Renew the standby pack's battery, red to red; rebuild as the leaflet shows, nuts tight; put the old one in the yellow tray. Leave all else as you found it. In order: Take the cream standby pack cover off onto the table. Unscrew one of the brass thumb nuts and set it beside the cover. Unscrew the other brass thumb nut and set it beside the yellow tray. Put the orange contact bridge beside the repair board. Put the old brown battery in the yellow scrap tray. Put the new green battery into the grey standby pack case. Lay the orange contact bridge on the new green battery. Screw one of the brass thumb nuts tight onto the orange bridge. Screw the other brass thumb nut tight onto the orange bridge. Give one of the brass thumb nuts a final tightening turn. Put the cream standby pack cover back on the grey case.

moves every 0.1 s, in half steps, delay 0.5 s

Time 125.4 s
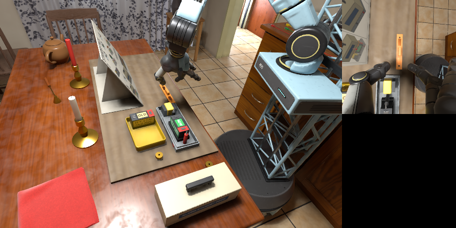C543 R509630451493593537594493534045t500465676i530625657m500533678r470625657e563491496

hold
R502500500
hold
hold
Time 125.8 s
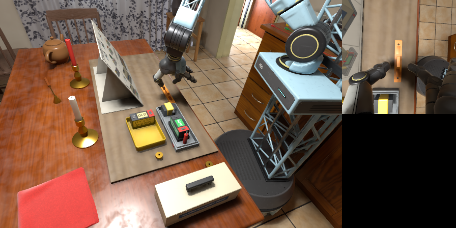C543 R508640458493593536594494534045t500465676i530625657m500533678r470625657e562496503

hold
R499514506t500503500m500498500
R499530512t500505500m500495500
R500546514500500498500t500506500
R501550510t500505500m500495500e475536511
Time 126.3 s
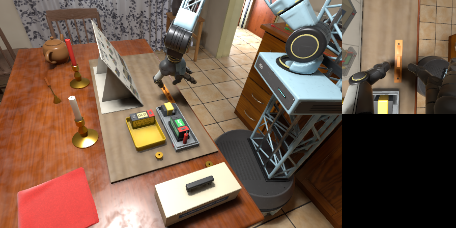C543 R508641458493593536594495534045t500465676i530625657m500533678r470625657e561497502

R500544504t500505500m500495500e477534511
R500530502t500505500m500495500
R500514500t500505500m500495500
R500506500t500505500m500495500
Rt500505500m500495500
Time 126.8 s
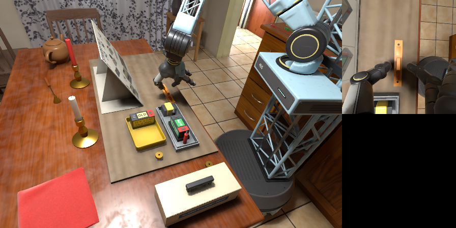C543 R508646460493593536594494534038t500468676i530625657m500530678r470625657e559500503

R500500500t500505500m500495500
Rt500505500m500495500
Rt500505500m500495500
Rt500505500m500495500
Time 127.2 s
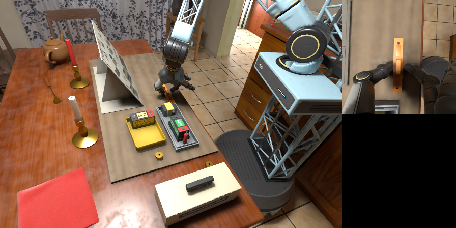C543 R508653461493593536594494534027t500474676i530625657m500524678r470625657e555505504

Rt500505500m500495500
Rt500499500m500495500
Rt500510496i500497502m500485494r500497502
Rt500520490i500494505m500471484r500494505
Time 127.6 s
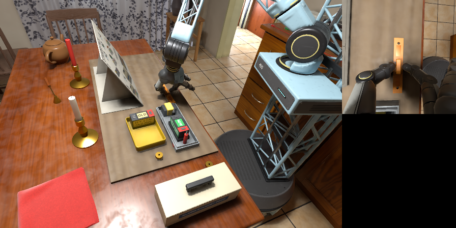C543 R508653461493593536594494534016t500479676i530625657m500518678r470625657e555506504

Rt500529485i500493506m500461475r500493506
Ri500492506m500462476r500492506
R500488500i500492506m500461476r500492506
R500468500i500492506r500492506
R503444490i500492505r500492505
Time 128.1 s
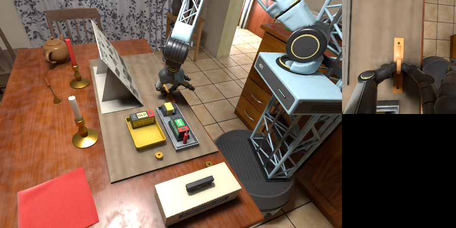C543 R508653461493593536594494534008t500482676i530624657m500513679r470624658e555505504

R507422471i500492505r500492505e535450486
R512422442i500492505r500492505e523454473
R517436414i500492505r500492505e503468455
R519454393i500492505r500492504e486480441
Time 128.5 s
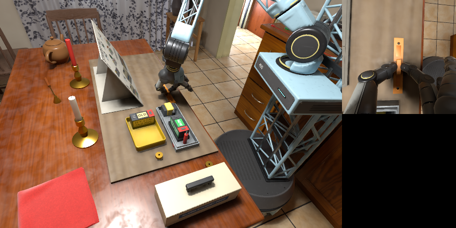C543 R508652461493593536594494534005t500484675i530615665m500512677r470615665e556505504

R520460387e479486436
R520460387e479488436
R522462387i500499500r500496501e477492436
R522464387e479494436
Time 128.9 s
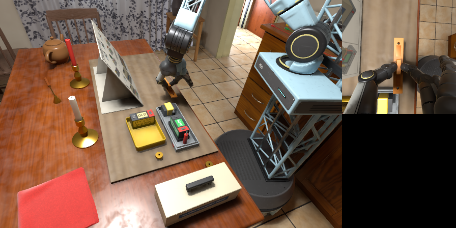C543 R509639455493593536594494534005t500484675i530606671m500512677r470605671e561496501

R522464389e479496434
R522466387498502500500i500498500e478500432
R522472385e474504428
R518500404i500497501e467518433
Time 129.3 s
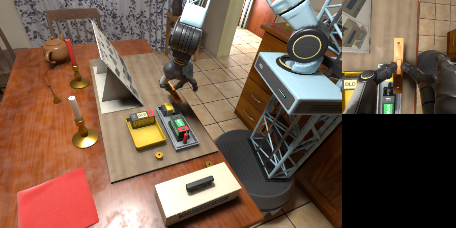C543 R513630433493593536594494534005t500484675i530598675m500512677r470597675e558492488

R511540436e458536448
R505564471
R501556492
R502534498
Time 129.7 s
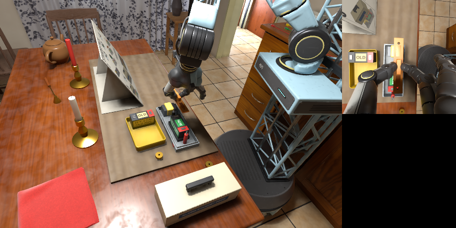C543 R518622410493593536594494533005t500484675i530597675m500512677r470594676e554491475

hold
R500504500
hold
hold
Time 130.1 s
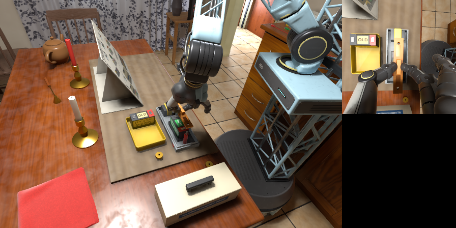C543 R520628396493593536594494533005t500484675i530594676m500512677r470594676e547497463

hold
hold
hold
R500500502
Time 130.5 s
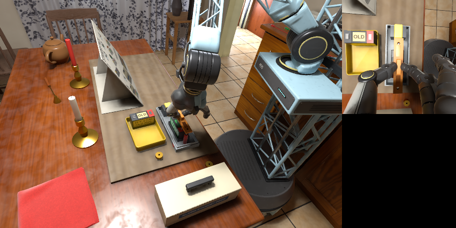C543 R521632396493593536594494533005t500484675i530594676m500512677r470594676e544499462

hold
R498504502
R498508502
R500512500
R502512500
R500512500
R500512500
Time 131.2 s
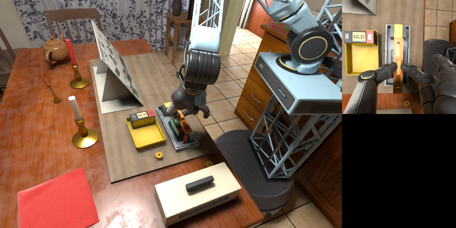C543 R521632396493593535594494533005t500484675i530594676m500512677r470594676e545499462

R500512500
R500512500
R500510500
R500508500
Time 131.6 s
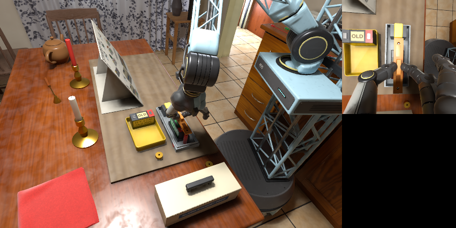C543 R521635396493593536594494533005t500484675i530594676m500512677r470594676e544501462

R502504500
hold
hold
R500500500
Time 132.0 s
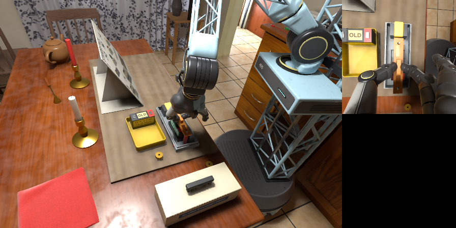C543 R520637396493593536594494533005t500484675i530594676m500512677r470594676e542502461

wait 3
Rt500523489m500466480
Rt500510496m500485493
Rt500499500m500499500
Rm500501500
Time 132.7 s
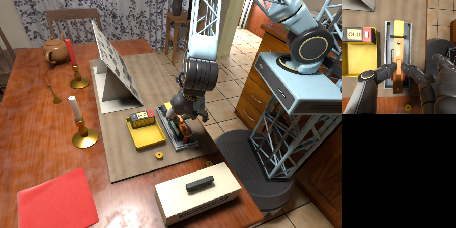C543 R520638396493593535594494533005t500484675i530594676m500512677r470594676e542502461

Rt500499500
hold
Rt500498500i500504498m500502500r500504498
Rt500494500i500510495m500507500r500510495
Rt500493500i500517491m500508500r500516492
Rt500495500i500517490m500505500r500521488
R500498500t500499500i500516490
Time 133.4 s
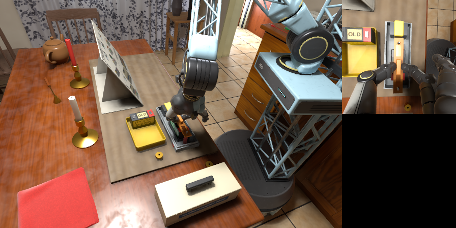C543 R520638396493593535594494533009t500482676i530594676m500514678r470594676e542502461

R500482500i500513490r500513490
R500462500t500499500i500510492m500502500r500508493
R509436491494498499500t500495500m500505500r500506495
R519422476486492498500t500492500m500508500e540458536
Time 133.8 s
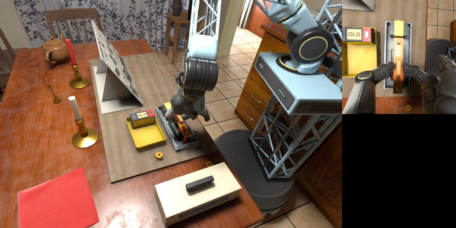C543 R520638396493593535594494533021t500477676i530607670m500521678r470606670e542502461

R539448449481488496500i500505496m500507500
R556494423479488494500i500505496
R566532404479488492500i500503497
R570540402481490492500e466534463
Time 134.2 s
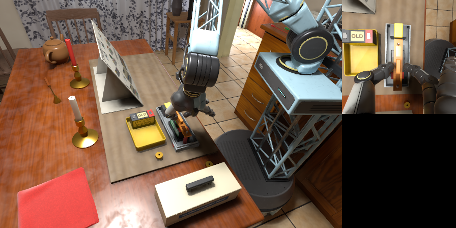C543 R521633396493593535594494533023t500476676i530620661m500522678r470622659e544500462

R572542406481490494500i500501498e463540460
R568546406479488494500i500504497
R558560421479488492500i500503497
R542574443479488492500i500504496
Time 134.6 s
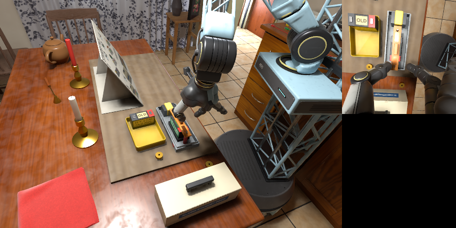C543 R529626384494597522591497541038t500469676i530624657m500530678r470624657e549495465

R525574469485492494500i500501499
R511556489489496495500e474544497
R502532498e483528506
hold
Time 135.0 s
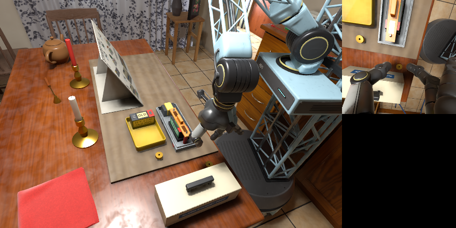C543 R543635364497599509588499548038t500468676i530623659m500530678r470624657e542502456

hold
hold
R500500502
hold
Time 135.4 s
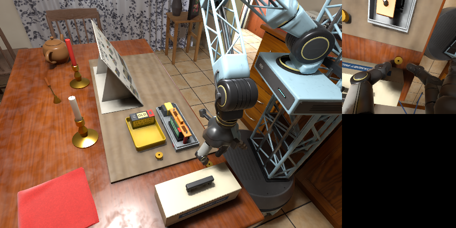C543 R548648358500600501585499552039t500468676i530625657m500530678r470624657e535511451

hold
hold
R500522500500498502500
R502540500t500502500m500499500
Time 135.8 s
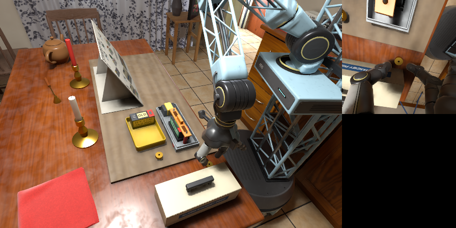C543 R548649358501600500585499552039t500468676i530625657m500530678r470624657e534513452

R502546498t500505500m500495500
R500536500t500508500m500492500
R500520502t500510500m500489500
R500508500t500503499i500499501m500496499
Rt500506498i500494505m500491497r500496503
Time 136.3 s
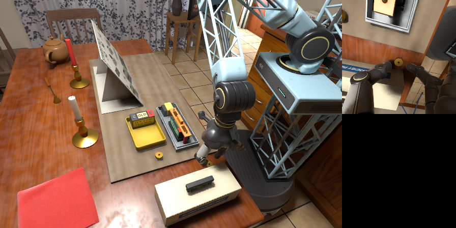C543 R548651359500600500585500553039t500468676i530625657m500530678r470624657e534514452

Rt500509496i500493506m500486494r500493506
Rt500510497i500492506m500485495r500493506
Rt500510497i500492506r500492506
Ri500492506r500492506
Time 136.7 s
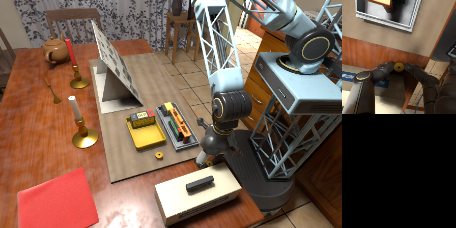C543 R548657359500600500585500553024t500475676i530625657m500523678r470624657e532517448

R500488500i500492505r500492506e499502510
R500466502i500492505r500492505e508486519
R491438511i500492505r500492505e520464534
R477412525i500492505e532448555
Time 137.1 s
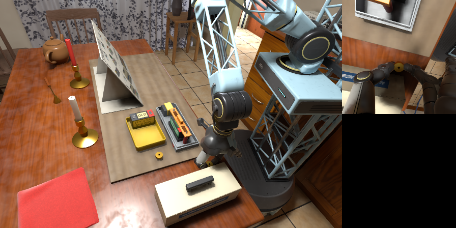C543 R548658358500600500585500553022t500476675i530617663m500521677r470618663e532517448

R458404543i500492505r500493504e537448578
R442410561
R433418572
R430420576
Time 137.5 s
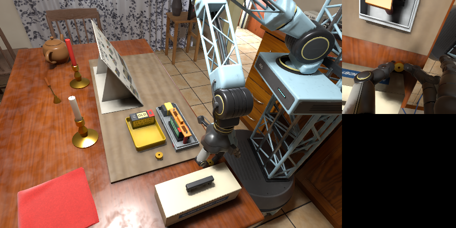C543 R548653359500600500585500553022t500477675i530607670m500522677r470608670e532517450

R437448567i500499500r500498501e529490579
R450498554e504514554
R466538536e486528524
R484546516i500498501r500498500e482524502
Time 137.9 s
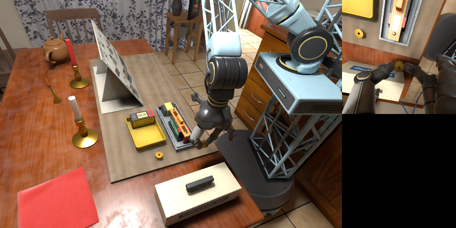C543 R539635368499600500585501553021t500477675i530599675m500522677r470601674e540506464

R496534504500498500500e487516493
R500518500i500497501r500498501e495506492
R500504500500500500500m500485495r500498501e500500496
Re500500498
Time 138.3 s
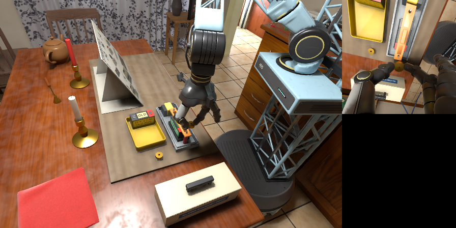C543 R527628380500600500585500553021t500477675i530597675m500522677r470599675e545504480

hold
hold
hold
hold
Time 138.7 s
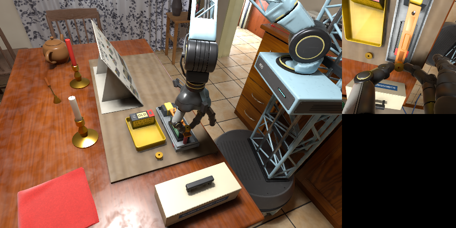C543 R526635382500600500584500554021t500477675i530595676m500522677r470597675e543507480

R498502500
hold
R498508500
R500512500
R500512500
R500508502
